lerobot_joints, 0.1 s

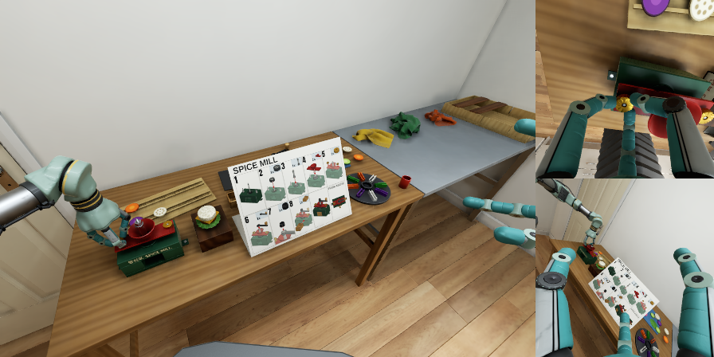R joints 20 45 39 125 -91 101 -143, 362 -290 462, 44 90 -7, 90 -43 9, 142, tips 0 -82 147, 71 41 147, -71 41 147. L joints 60 67 -65 89 -132 104 -30, 472 466 116, 1 -3 -100, 96 -30 2, 19, tips 0 17 143, 11 -14 145, -18 -1 145. Torso joints 471. Base. Camera 111 7 668, 77 6 -63, 7 -100 0
{"right_j1.pos": 20.2, "right_j2.pos": 44.5, "right_j3.pos": 39.4, "right_j4.pos": 125.3, "right_j5.pos": -90.7, "right_j6.pos": 100.8, "right_j7.pos": -142.9, "right_grip.pos": 100, "right_thumb_x.pos": 0.0, "right_thumb_y.pos": -81.8, "right_thumb_z.pos": 146.7, "right_index_x.pos": 70.7, "right_index_y.pos": 40.8, "right_index_z.pos": 146.7, "right_middle_x.pos": -70.7, "right_middle_y.pos": 40.8, "right_middle_z.pos": 146.7, "left_j1.pos": 60.5, "left_j2.pos": 66.5, "left_j3.pos": -65.1, "left_j4.pos": 89.0, "left_j5.pos": -132.3, "left_j6.pos": 103.6, "left_j7.pos": -29.5, "left_grip.pos": 13, "left_thumb_x.pos": 0.0, "left_thumb_y.pos": 16.6, "left_thumb_z.pos": 143.4, "left_index_x.pos": 10.6, "left_index_y.pos": -14.1, "left_index_z.pos": 145.0, "left_middle_x.pos": -17.6, "left_middle_y.pos": -1.3, "left_middle_z.pos": 144.8, "t1.pos": 471.0, "forward.pos": 0.0, "left.pos": 0.0, "turn_left.pos": 0.0}

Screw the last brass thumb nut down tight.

{"right_j1.pos": 20.1, "right_j2.pos": 44.5, "right_j3.pos": 39.4, "right_j4.pos": 125.3, "right_j5.pos": -90.7, "right_j6.pos": 100.8, "right_j7.pos": -142.9, "right_grip.pos": 100, "right_thumb_x.pos": 0.0, "right_thumb_y.pos": -81.8, "right_thumb_z.pos": 146.7, "right_index_x.pos": 70.7, "right_index_y.pos": 40.8, "right_index_z.pos": 146.8, "right_middle_x.pos": -70.7, "right_middle_y.pos": 40.8, "right_middle_z.pos": 146.8, "left_j1.pos": 61.2, "left_j2.pos": 66.8, "left_j3.pos": -66.0, "left_j4.pos": 89.1, "left_j5.pos": -131.7, "left_j6.pos": 103.0, "left_j7.pos": -35.7, "left_grip.pos": 14, "left_thumb_x.pos": -1.0, "left_thumb_y.pos": -5.4, "left_thumb_z.pos": 130.4, "left_index_x.pos": -16.0, "left_index_y.pos": 17.6, "left_index_z.pos": 115.1, "left_middle_x.pos": 24.4, "left_middle_y.pos": 1.4, "left_middle_z.pos": 116.8, "t1.pos": 471.1, "forward.pos": 0.0, "left.pos": 0.0, "turn_left.pos": 0.0}
